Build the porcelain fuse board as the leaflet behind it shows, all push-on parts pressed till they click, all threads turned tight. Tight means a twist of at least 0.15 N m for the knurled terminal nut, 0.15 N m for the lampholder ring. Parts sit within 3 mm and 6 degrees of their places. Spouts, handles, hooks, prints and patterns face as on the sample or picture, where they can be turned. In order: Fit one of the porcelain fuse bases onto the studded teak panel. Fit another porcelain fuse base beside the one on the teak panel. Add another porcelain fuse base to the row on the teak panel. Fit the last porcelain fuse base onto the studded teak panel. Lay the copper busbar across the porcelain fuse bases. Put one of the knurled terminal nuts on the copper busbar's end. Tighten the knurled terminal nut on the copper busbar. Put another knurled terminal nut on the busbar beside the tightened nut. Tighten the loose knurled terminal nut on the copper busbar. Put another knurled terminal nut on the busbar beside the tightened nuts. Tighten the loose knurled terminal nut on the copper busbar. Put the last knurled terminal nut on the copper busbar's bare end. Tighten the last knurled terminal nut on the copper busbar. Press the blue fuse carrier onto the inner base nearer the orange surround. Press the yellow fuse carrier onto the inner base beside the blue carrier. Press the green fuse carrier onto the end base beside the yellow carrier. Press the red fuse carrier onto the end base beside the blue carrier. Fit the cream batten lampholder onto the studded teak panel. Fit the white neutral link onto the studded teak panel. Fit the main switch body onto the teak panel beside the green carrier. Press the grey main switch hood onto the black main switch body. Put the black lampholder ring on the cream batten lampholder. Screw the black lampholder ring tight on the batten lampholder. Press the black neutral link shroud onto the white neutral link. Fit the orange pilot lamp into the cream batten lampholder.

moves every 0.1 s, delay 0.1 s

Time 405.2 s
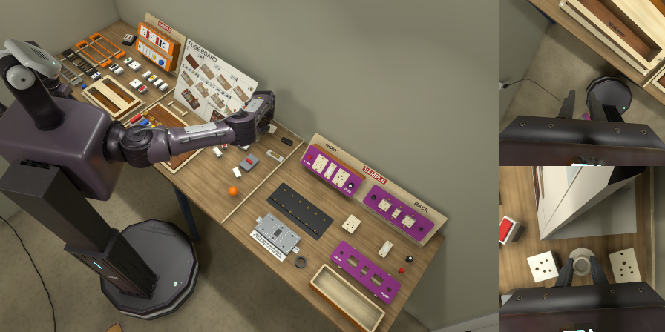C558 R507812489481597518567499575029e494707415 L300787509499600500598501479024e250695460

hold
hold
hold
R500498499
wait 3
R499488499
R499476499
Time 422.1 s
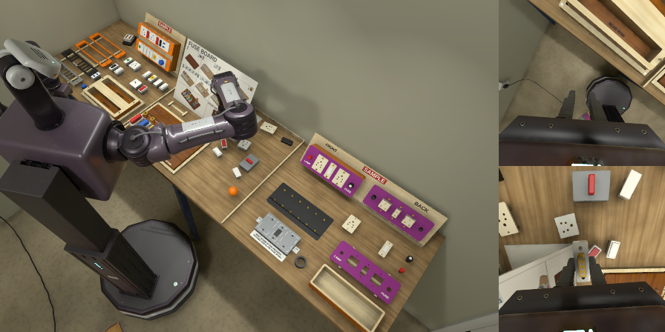C558 R473795483500600500438500422025e492696420 L300787509499600500598501479024e250694460

R446499526500501501500
R446499525500502501500
R446499525
R447499526500501500500
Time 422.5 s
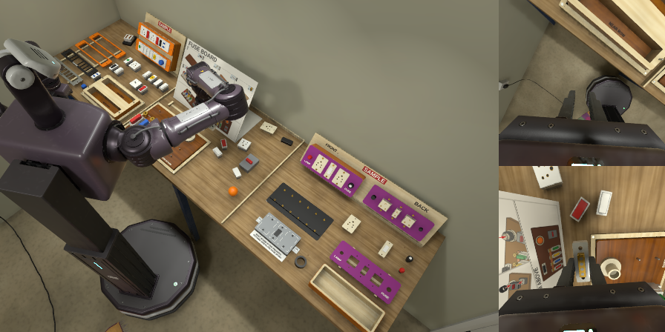C558 R449795495500600500436500423025e482696438 L300787509499600500598501479024e250694460

R447499526500501500500
R446499526501501500500
R447499526501501500500e459502535
R447499525501502500500e453503533
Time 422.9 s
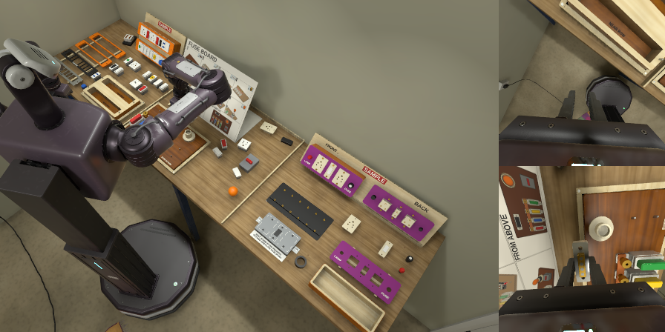C558 R426795507500600500435500424025e466698455 L300787509499600500598501479024e250694460

R448500525e452506529
R452503523500501500500e450508525
R464512517
R479522510
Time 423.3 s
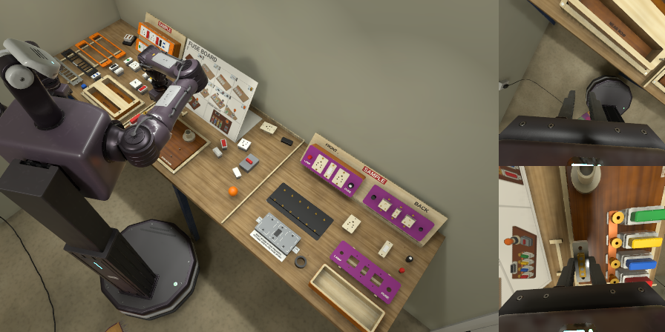C558 R404796518501600499433500426025e446701466 L300787509500600500598500479024e250694460

R492525504
R499522500
R501513498
hold
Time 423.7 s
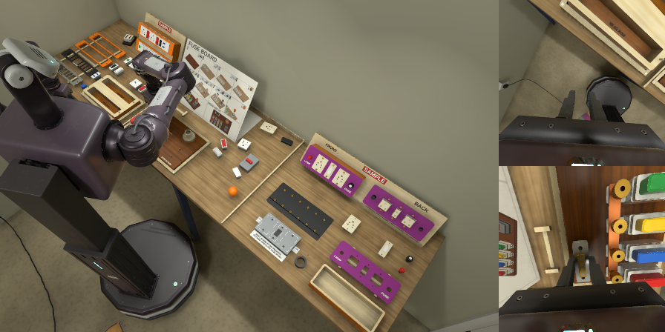C558 R400807520500600499433500426025e441706467 L300787509499600500598501479024e250694460

hold
hold
hold
hold
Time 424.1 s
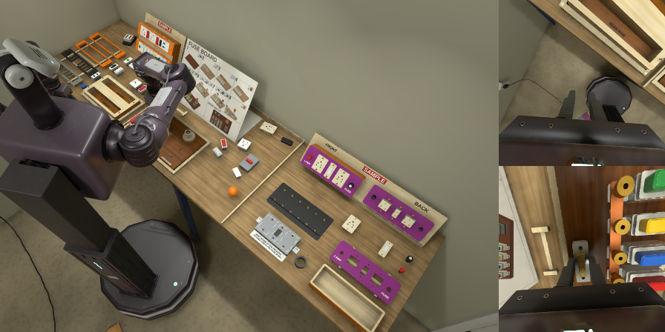C558 R400807520500600500433500426025e441706467 L300787509500600500598500479024e250694460

R503499498
R504499497
hold
hold
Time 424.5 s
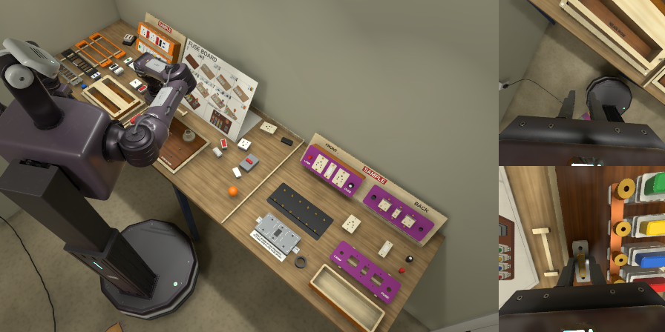C558 R400807520500600500433500425025e442706467 L300787509500600500598501479024e250694460

R501500498
R501501498
R501504498
R501506498
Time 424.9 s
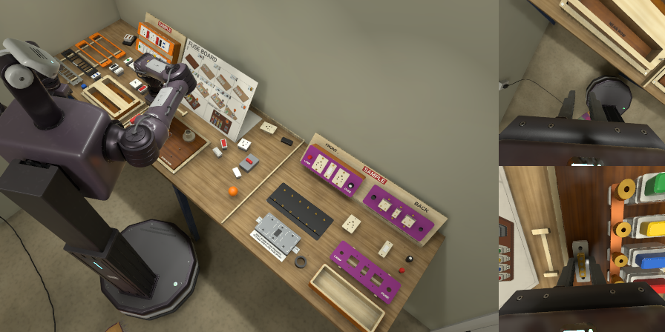C558 R400808519500600500433500426025e442707467 L300787509500600500598500479024e250694460

R501504498
R501501499501500501500
hold
hold
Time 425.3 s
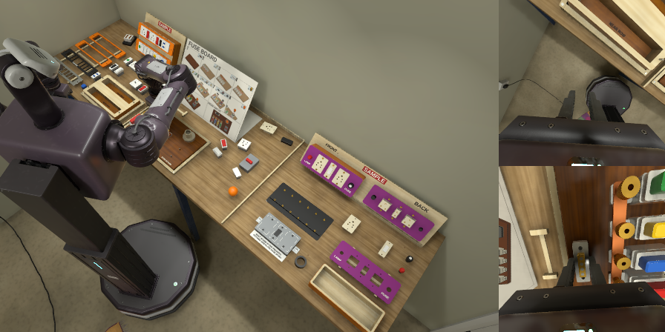C558 R400810520500600500433500425025e443708467 L300787509500600500598500479024e250694460

R501503498
R501507498
R501508497
R501509496
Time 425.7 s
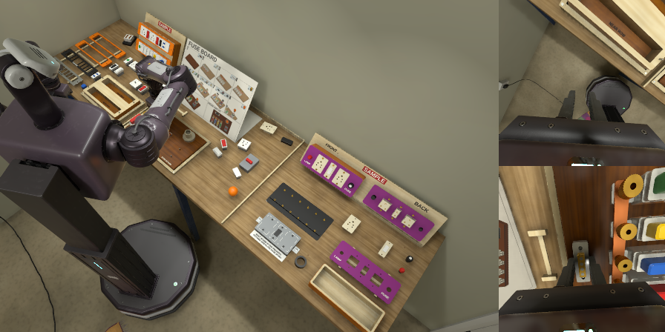C558 R401811519500600500433500426025e442709467 L300787509500600500598500479024e250694460

R501513495
R502516495
R502516494
R502515495
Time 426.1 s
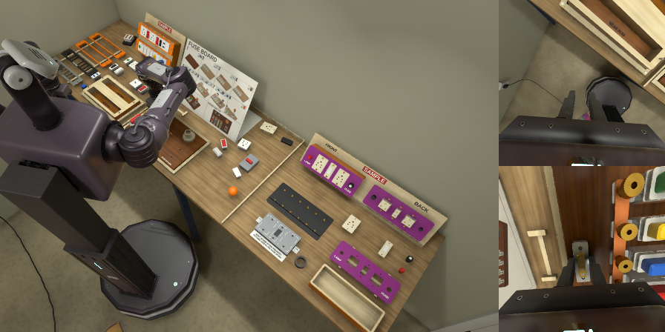C558 R401811519500600501433501426025e442709467 L300787509500600500598500479024e250694461

R501508496
R501501498
R501499498
hold
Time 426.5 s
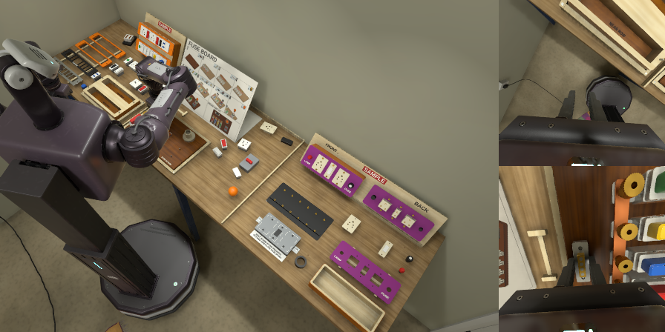C558 R401811519500600501433500426025e443709466 L300787509499600500598501479024e250694461

hold
hold
R501498498
R501498498499500500500
hold
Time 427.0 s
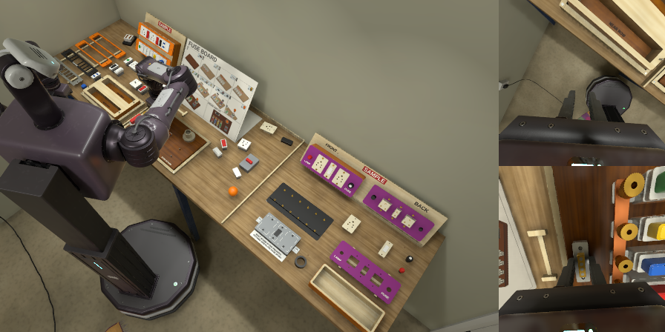C558 R401811519500600501433500426025e443709466 L300787509500600500598500479024e250694460

hold
R501498498499500500510
R501499498499500500507
hold
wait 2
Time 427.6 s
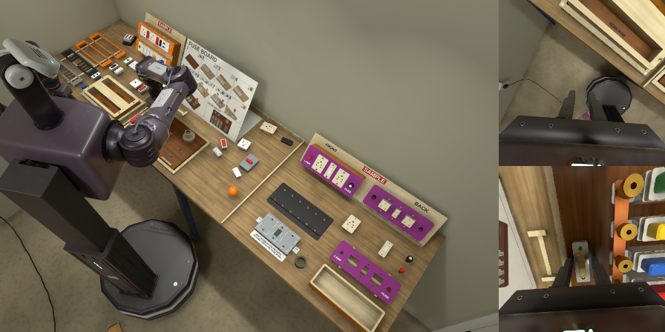C558 R401811519500600500433500426032e442709467 L300787509500600500598500479024e250694460

hold
hold
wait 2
R500485499 L497500501500488500527
R502470498500501500500 L493501504500476499500
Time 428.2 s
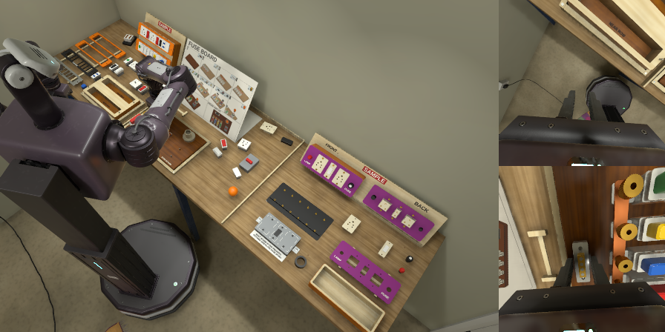C558 R401809519500600500433500426032e443707467 L299787510500600500599500486024e250695460

R512462492500505500500 L489502506500466499500
R523463483500510500500e529475489 L487502508500459500500e500502501
R538474473500516500500e539475482 L487502509500456501500
R549486466500521500500e547486474 L487502509500455501500
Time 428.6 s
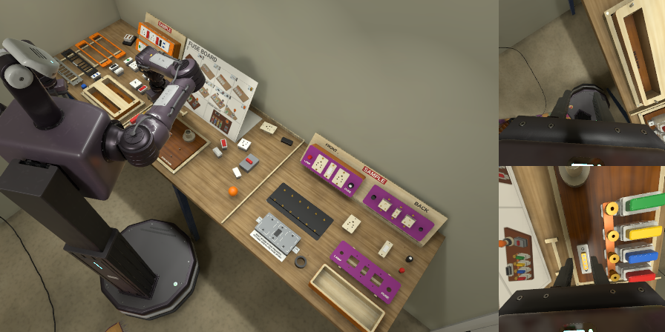C558 R410794513500600500423500436032e456697461 L293788514500600500590500543051e249696459

R553492463500523500500 L487502508500455500500
R553493463500523500500 L487502508500455500500
R552493463499523500500 L485502509500455500500
R552493463499523500500 L485502509501455500500
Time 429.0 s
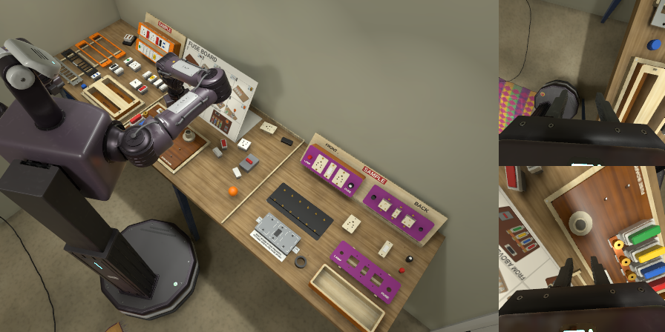C558 R433791497500600500406500467032e478696444 L287790518500600500542500591051e249698459

R552493463500523500500 L485503509501456500500
R552493463500523500500 L486503509500455500500e503500505
R551493464499523500500 L487502509500455500500
R549494466499522500500 L486502509500455501500
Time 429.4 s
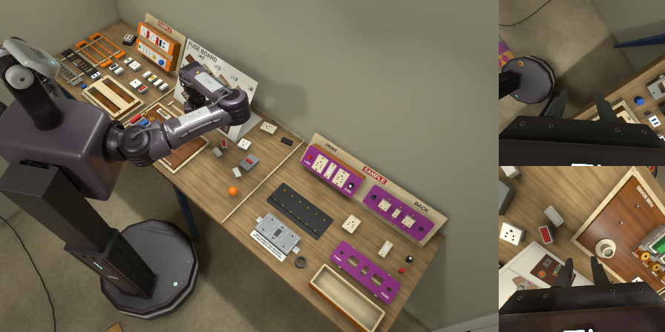C558 R455788482500600500400500502032e492696421 L281791523500600500476500597051e249699460

R538495473500517500500 L485503509500456501500
R525496482500511499500 L485503509500456500500
R513498491499505499500 L486503509500455500500
R504499497 L485503510500455500500e505500507
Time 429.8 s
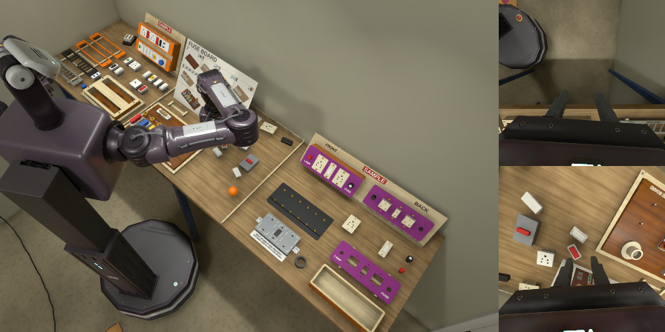C558 R467787473500600500402500520032e495698408 L275793527500600500420500560051e250701461

R500499499500500500500 L485503510500456500500
L486502509500455500500
L486502508500455500500
L485502508501455500500
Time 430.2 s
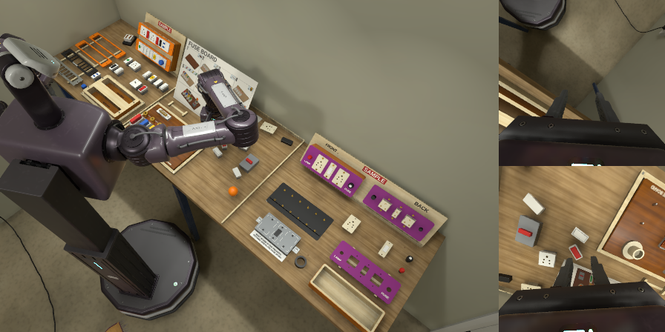C558 R467787473500600500402500520032e495698408 L268794532500600499400500496051e252702464

L486502508501456500500
L487502508500459500500
L490502506500468500500e506501510
L493501504500478500500
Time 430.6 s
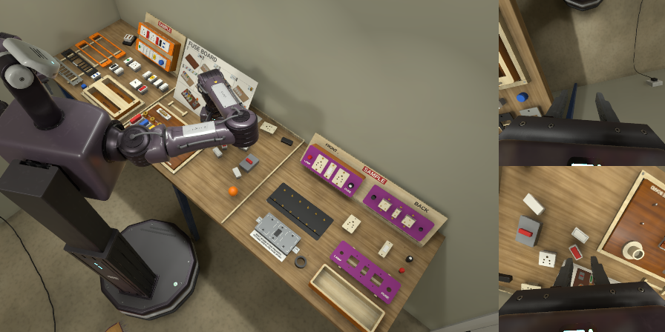C558 R467787473500600500402500520032e495698408 L263796535500600500419500441051e254703466

L496499502500488500500
hold
hold
hold
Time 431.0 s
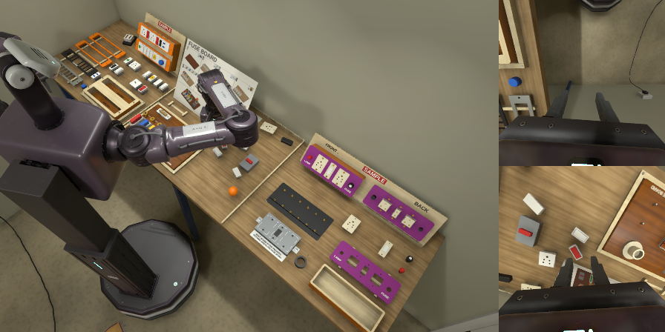C558 R467786473500600500402500520032e495698408 L261796536500600499426500432051e254703466

hold
R500500500 L501499498
L501498498
R500500499 L500498498
hold
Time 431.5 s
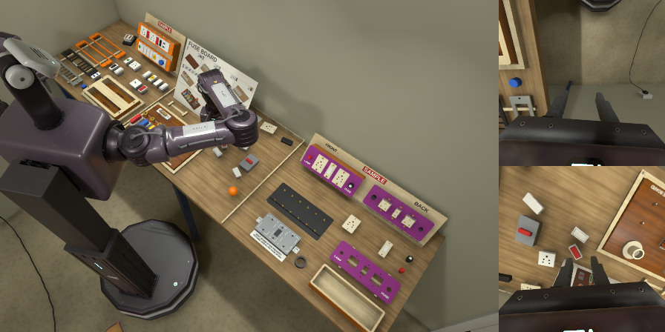C558 R467787473500600500402500520032e495698408 L262795536500600500426500433051e254703466

hold
hold
B502504496
B506513486
B512527471
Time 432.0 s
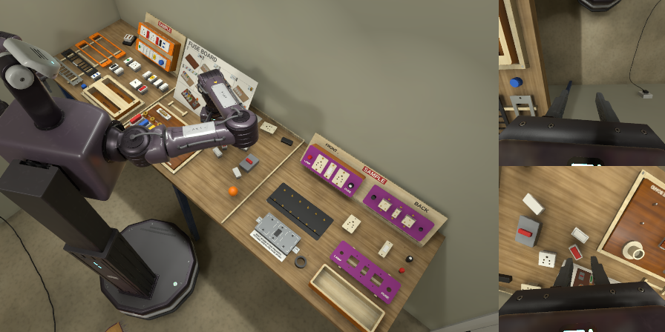C558 R468787472500600500402500522032e494698408 L263795538500600500425500434051e253703469

L498502501500500500500 B518539458
B522547450
B524549448
B523546450
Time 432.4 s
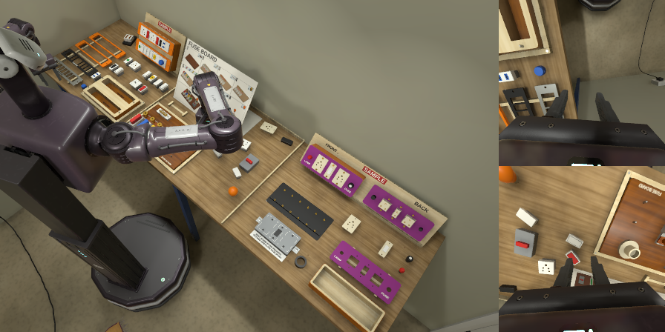C558 R461787471500600500406500535032e478698402 L268796565500600500416500445051e250703497

B519538457
B513527469
B506514484
B502507492
